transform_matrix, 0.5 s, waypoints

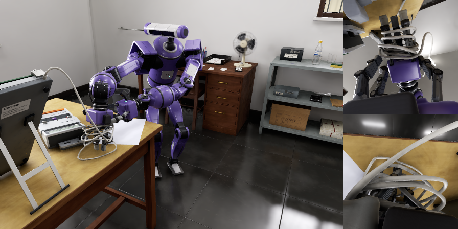R 797 -516 800, 20 -16 -97, 55 -80 24, 6. L 751 -476 906, 58 -81 -4, 81 58 8, 96. Camera 1815 -474 1376, -88 26 -40, 28 96 1
right matrix: 0.812 0.548 0.202 0.797 0.579 -0.800 -0.155 -0.516 0.077 0.243 -0.967 0.800; gripper: 0.006
left matrix: 0.042 0.810 0.584 0.751 0.074 0.581 -0.811 -0.476 -0.996 0.077 -0.036 0.906; gripper: 0.096

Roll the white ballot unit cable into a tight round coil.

right matrix: 0.809 0.551 0.202 0.797 0.582 -0.798 -0.155 -0.515 0.076 0.243 -0.967 0.800; gripper: 0.008
left matrix: 0.045 0.811 0.584 0.753 0.071 0.580 -0.811 -0.478 -0.996 0.078 -0.031 0.894
